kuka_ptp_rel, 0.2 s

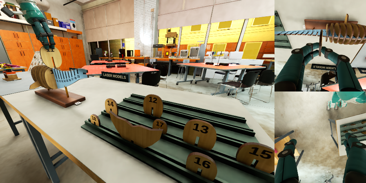R joints 19 147 19 88 -30 109 111, 291 -329 1333, 0 0 -100, 0 100 0, 126, tips 0 -75 146, 12 74 147, -12 74 147. L joints 141 124 -115 72 -83 99 75, 290 696 1101, 18 -4 -98, -17 98 -7, 0, tips 0 9 145, 12 -8 146, -12 -8 146. Torso joints 472. Base. Head 41 20. Camera 178 61 1064, 71 62 -34, 66 -75 0

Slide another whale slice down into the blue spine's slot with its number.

R: PTP_REL {A1 0.13, A2 -0.02, A3 -0.01, A4 0.08, A5 0.01, A6 0.03, A7 0.07}
L: PTP_REL {A1 -0.97, A2 0.92, A3 -1.44, A4 1.38, A5 0.58, A6 -2.36, A7 0.12}
